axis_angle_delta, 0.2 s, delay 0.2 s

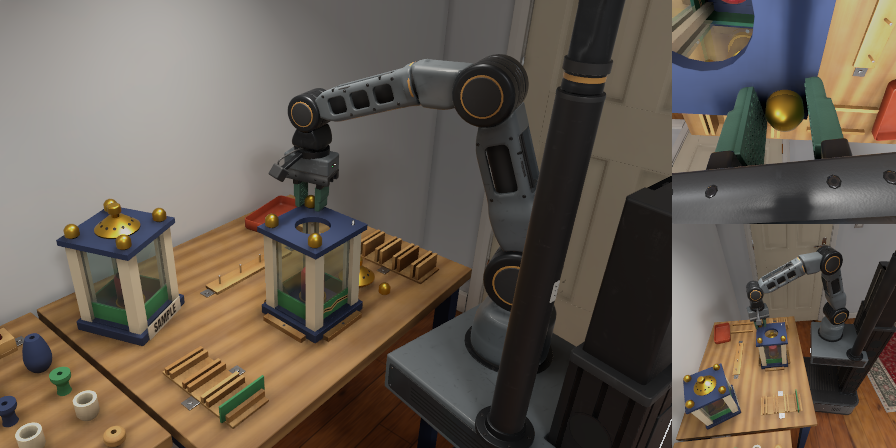R 460 161 999, 0 1 -100, 89 45 0, 33. Base. Camera -392 776 1516, 69 -55 -48, -61 -79 2

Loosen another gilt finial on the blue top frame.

position: 0.1 0.0 0.0; rotation: 0.00 0.01 -1.00 56.3
base: 0.0 0.0 0.0
